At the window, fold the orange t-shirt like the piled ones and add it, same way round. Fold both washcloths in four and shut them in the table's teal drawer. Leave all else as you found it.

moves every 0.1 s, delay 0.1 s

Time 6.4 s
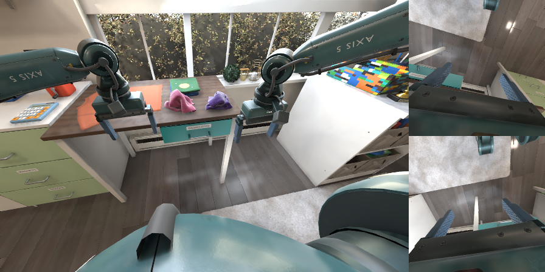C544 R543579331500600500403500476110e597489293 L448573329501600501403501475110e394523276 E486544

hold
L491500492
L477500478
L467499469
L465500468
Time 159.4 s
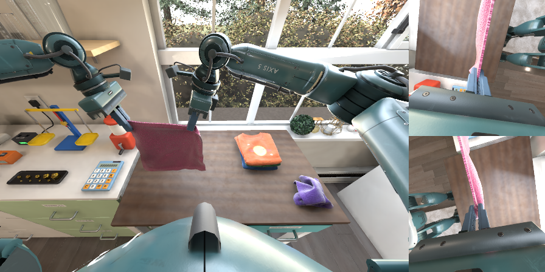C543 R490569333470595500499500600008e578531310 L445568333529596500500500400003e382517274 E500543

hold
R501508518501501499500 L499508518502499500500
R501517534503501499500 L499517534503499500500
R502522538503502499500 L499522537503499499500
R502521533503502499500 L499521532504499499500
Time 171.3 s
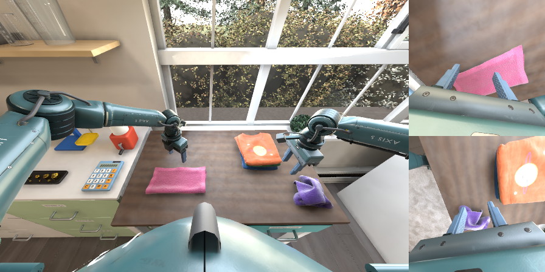C543 R587612327499600500493499600050e631540265 L473630354500600500584500446076e425542310 E500543

R529498499500505500500 L523514507501483500500
R521498499500503500500 L520514507501484500503
R510499499 L518515506501484500500
L514515504500483500503
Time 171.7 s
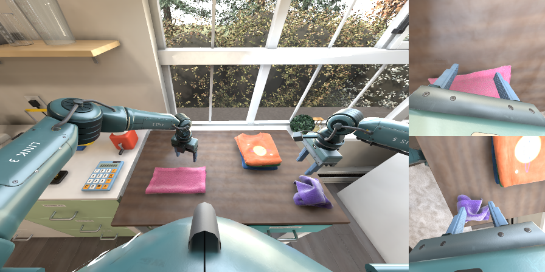C543 R598612326499600500499500600050e633540261 L482636357500600500595500469082e435548311 E500543

L509514503500483500500
L505514501500487500500
L502515499
L501514497
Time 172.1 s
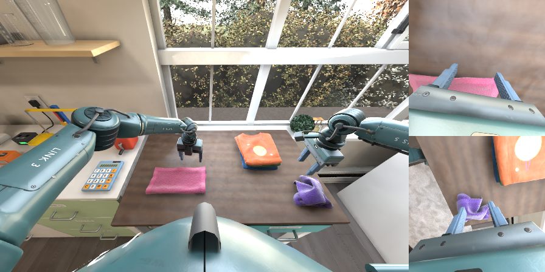C543 R598612326500600500499500600050e633540261 L486643358500600499600500490085e440553311 E500543

L500511497
L500508495
L500503493
L500500490
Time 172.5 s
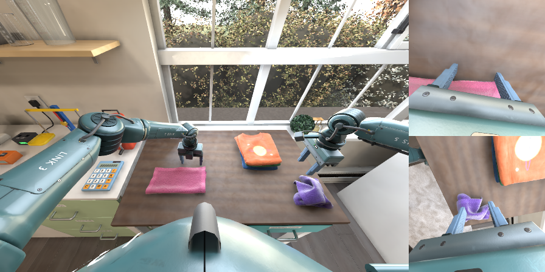C543 R598612326500600500499500600050e633540261 L486647357500600499600500490085e440554311 E500543

L499499489e494491501
L499500487
L499500487
L500500489
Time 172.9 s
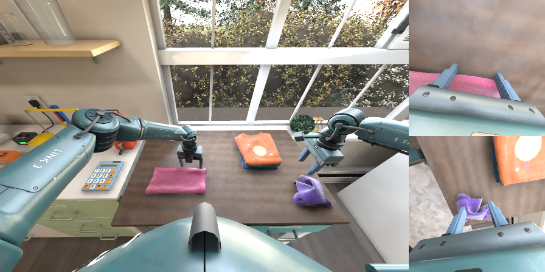C543 R598612326500600500499500600050e633540261 L486647352500600500600500490085e438552311 E500543

L500500492
L500498497500500500500
L500493501
L500487503
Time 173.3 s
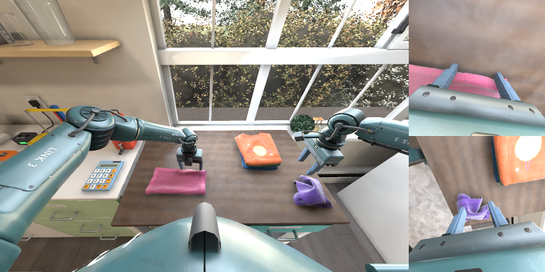C543 R598612326500600500499500600050e633540261 L486646349500600500600500490085e436549311 E500543

L500483504
L501483503500499500490
L503485500
L505486496500498500484
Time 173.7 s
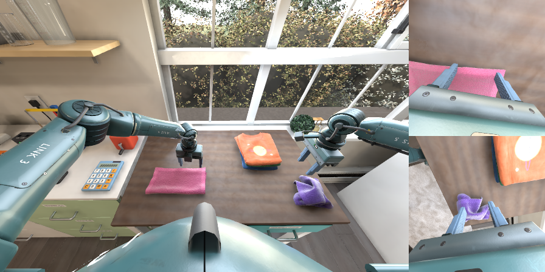C543 R598611326500600500499500600050e633540261 L486639350500600500600500491077e434545311 E500543

L508486493500497500500
L510486490500498500490
L513488487500498500500
L515488485500498500489
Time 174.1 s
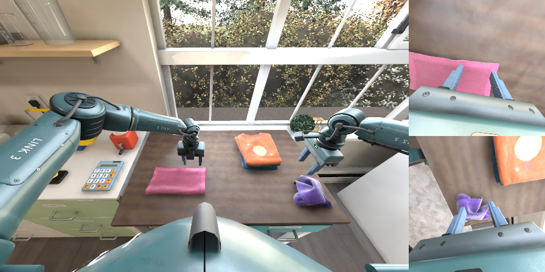C543 R598612326500600500499500600050e633540261 L490634346500600500600500494056e435541312 E500543

L516488482500498500500
L513490485500498500500
hold
hold
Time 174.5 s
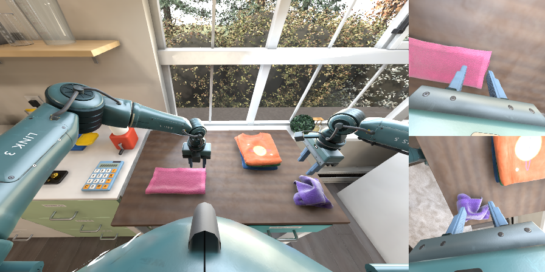C543 R598612326500600500499500600050e633540261 L496629340500600500600500497046e436537312 E500543

hold
L500500500
L500501499
L501506498
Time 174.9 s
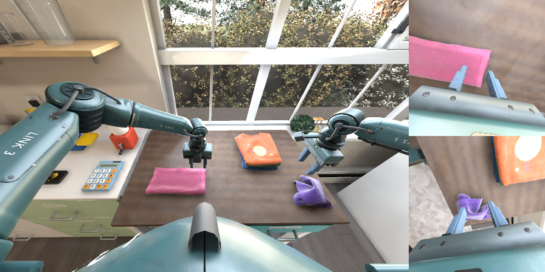C543 R598611326500600500499500600050e633540261 L496629340500600500600500497046e436537312 E500543

L503511496500500500497
L504515494
L504518493
L504519493
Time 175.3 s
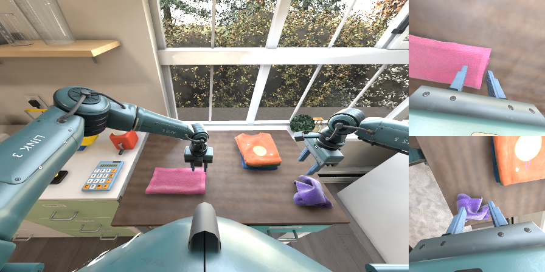C543 R598611326500600500499500600050e633540261 L497635337500600500600500497043e438541312 E500543

L504519493
L504519493
L504518494500500500497
L503516494
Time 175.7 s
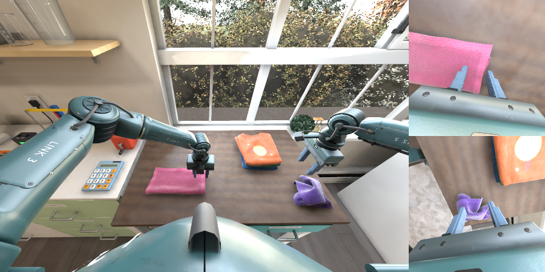C543 R598611326500600500499500600050e633540261 L499644335500600500600500497040e441546312 E500543

L503513495
L502508497
hold
hold
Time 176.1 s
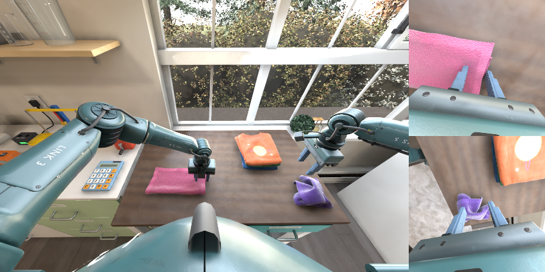C543 R598611326500600500499500600050e633540261 L500647334500600501600500497040e443548312 E500543

L499503499499500503495
L498503499500500506490e512497500
L497503499500500506500
L497503500500500505494
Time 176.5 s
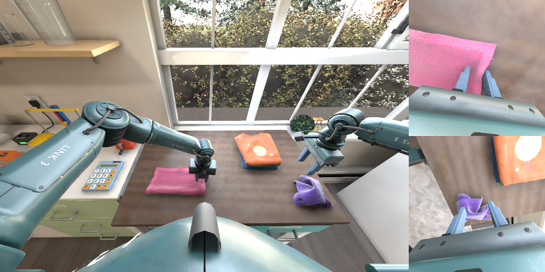C543 R598612326500600500499500600050e633540261 L499647333494600501600506497031e445548312 E500543

L496503500500500504500
L496503500500500503494
L495503500500500503500
L496503500500500503495e499504499
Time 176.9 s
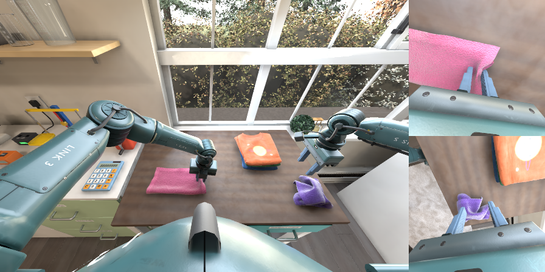C543 R598612326500600500499500600050e633540261 L498647334488599501599512497020e448548312 E500543

L495503500499500503500e499505499
L496503500499500503494e501504499
L496503500
L496503499500500501495
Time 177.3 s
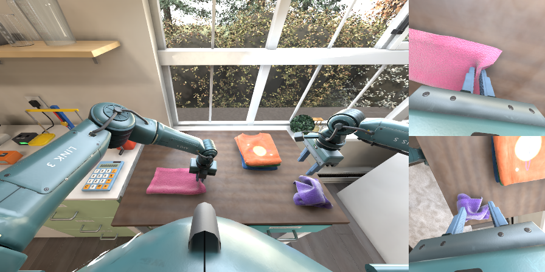C543 R598612326500600500499500600050e633540261 L497647334485599500599515497013e449549312 E500543

L496503499
L497503499
hold
hold
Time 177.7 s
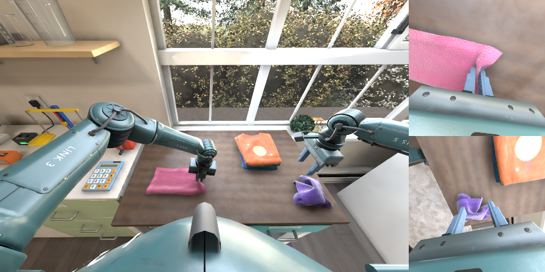C543 R598612326500600500499500600050e633540261 L496647334485599501599515497009e448549312 E500543

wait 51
L497494499499500499500
L496485499499500498500
L495480500500500498500
L494478500500500497500
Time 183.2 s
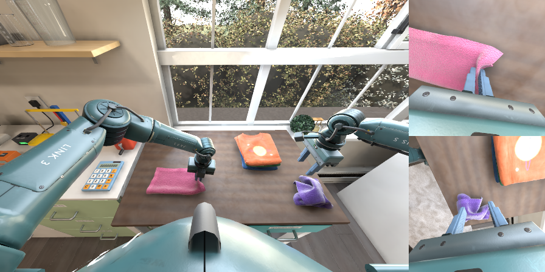C543 R598612326500600500499500600050e633540261 L495643333486599500599514497009e444545312 E500543

L492478500500500495500
L490478500499500494500
L487478500499500493500
L484479501500500492500
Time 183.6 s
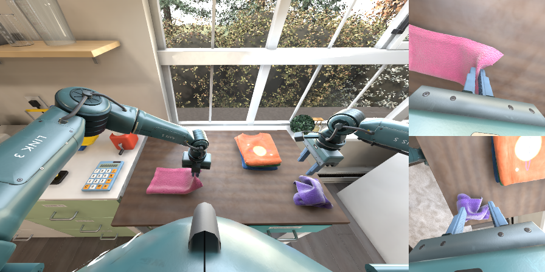C543 R598612326500600500499500600050e633540261 L491633333494600500600506497009e433538311 E500543

L483482500500500492500
L482486500500500492500
L481490500500500490500
L479494501499500488500
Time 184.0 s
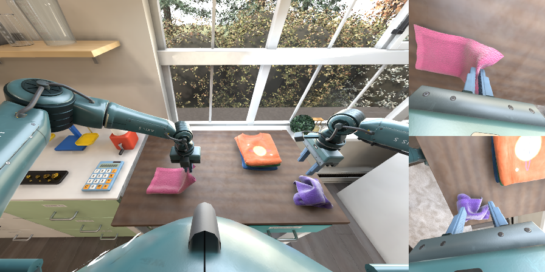C543 R598612326500600500499500600050e633540261 L484626334506600501600494497009e417534307 E500543

L477496501499500487500
L476497500500500487500
L476497500500500487500
L477498501500500487500
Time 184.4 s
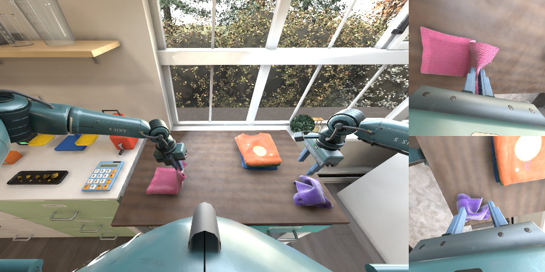C543 R598612326500600500499500600050e633540261 L473624334525597500597475497009e400537298 E500543

L478502501499500487500
L478506500499500488500
L478510500500500489500
L479514501500500489500
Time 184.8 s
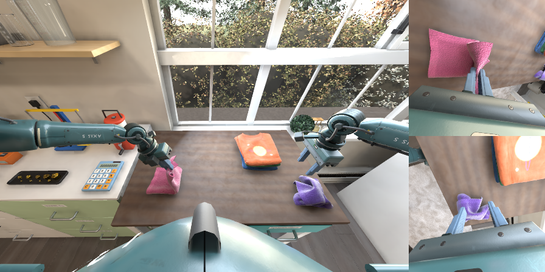C543 R598612326500600500499500600050e633540261 L465625334541591500591459497008e391542290 E500543

L482515500500500489500
L484515500500500489500
L487514501500500491500
L489513501500500493500
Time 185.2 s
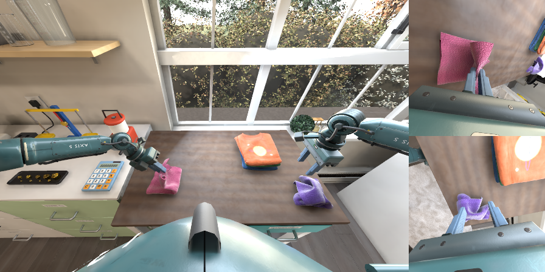C543 R598612326500600500499500600050e633540261 L456632334557582500582443497008e384551282 E500543

L492513500500500494500
L494512500500500494500
L497507500501500496500
hold
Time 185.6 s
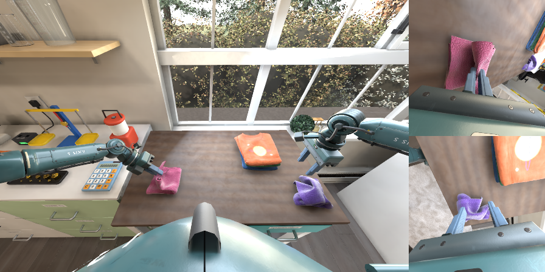C543 R598612326500600500499500600050e633540261 L452637335564577500577436497008e384556279 E500543

hold
L500500500
hold
hold
L499504500500500498500
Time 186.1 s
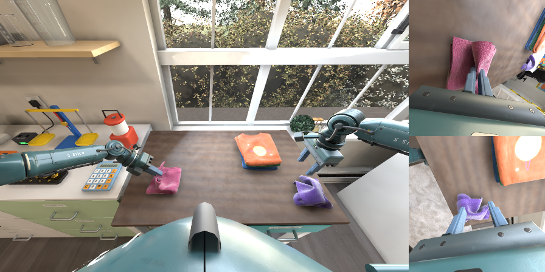C543 R598612326500600500499500600050e633540261 L452637335564577500577436497008e384556279 E500543

L498508500500500496500
L498508500499500494500
L498505500500500495505
L497502500
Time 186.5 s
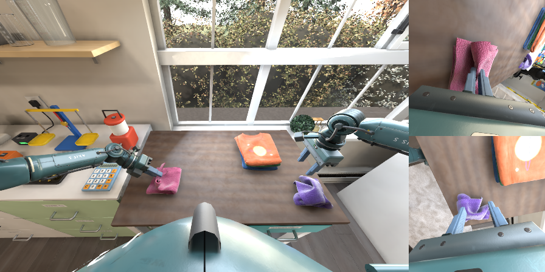C543 R598612326500600500499500600050e633540261 L451640335569572500572431497013e384560278 E500543

L496500500500499501506
L496500500499500503500
L497499500500500504509
L497499500500500504500
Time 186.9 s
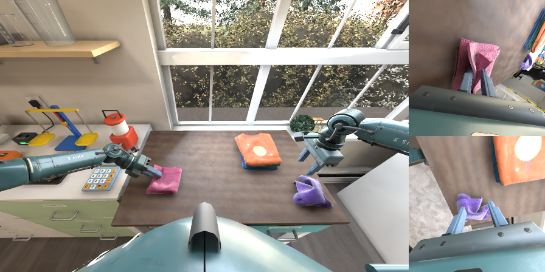C543 R598612326500600500499500600050e633540261 L450640335568574500574432497023e384559278 E500543

L496499500500500504500
L493500500500500507500
L489500501500500510500
L486501500500500511500
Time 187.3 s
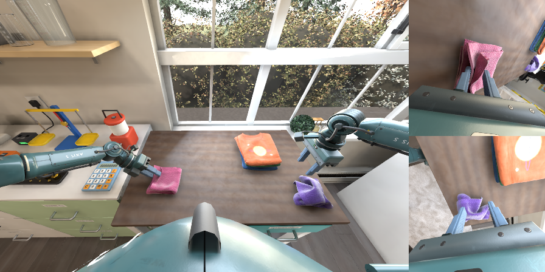C543 R598612326500600500499500600050e633540261 L447640335559581500581441497028e383556279 E500543

L484502500500500511500e500486505
L484502501500500512500e501486506
L484501501500500512500
L486501501500500512500
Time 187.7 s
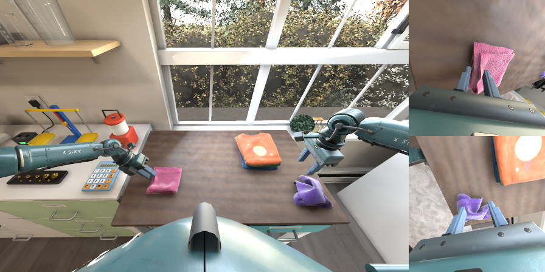C543 R598612326500600500499500600050e633540261 L440640335544590501590456497028e383550280 E500543

L488500500500500511503
L492497500500501510500
R500500500 L494493500500501508505
L496487500500500507500
